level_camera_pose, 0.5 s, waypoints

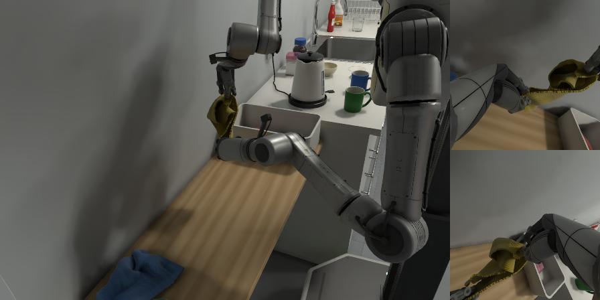R -22 461 1049, 0 100 0, -34 0 94, 0, tips 18 48 132, 25 64 136, 6 60 135, -11 56 131. L -20 579 935, -1 51 86, 100 0 1, 0, tips 18 -46 133, 24 -59 135, 7 -57 135, -11 -52 131. Camera 818, -3 54 84, 100 6 0
R495615512500600500466500594000t500500500i500500500m500500500r500500500 L495645484499551586600500501000t500500500i500500500m500500500r500500500

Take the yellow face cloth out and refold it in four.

R496623515500600500442500581000t503524487i497480492m500491496 L491639478508566575599500489000t503471486i497518492m499510495
